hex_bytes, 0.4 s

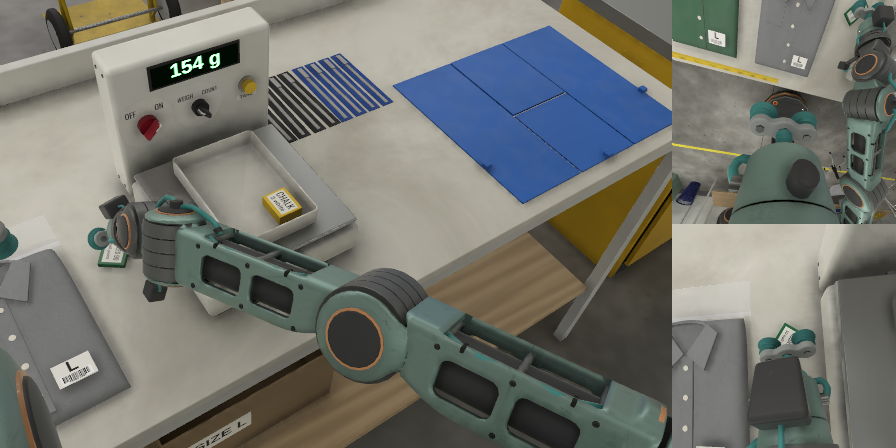R -257 792 648, -48 69 54, 72 -4 69, 40. L -280 505 373, 0 100 1, 82 0 57, 40. Camera 842, 7 75 65, 100 -9 0

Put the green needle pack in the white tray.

7E580A826800800800000800800800800800800000
